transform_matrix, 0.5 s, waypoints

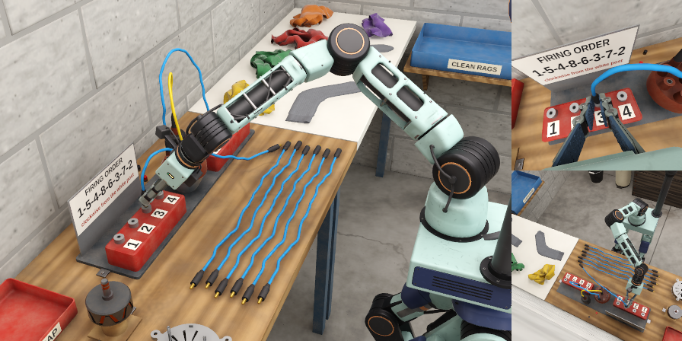R 715 178 108, 65 -2 -76, 0 -100 2, 14. Base. Camera 52 1094 924, 32 -76 -56, -93 -38 -2
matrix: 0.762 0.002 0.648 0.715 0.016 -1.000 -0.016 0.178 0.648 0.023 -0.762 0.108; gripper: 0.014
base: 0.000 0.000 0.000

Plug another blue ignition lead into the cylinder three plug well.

matrix: 0.802 0.003 0.598 0.713 0.023 -0.999 -0.026 0.178 0.597 0.034 -0.801 0.073; gripper: 0.000
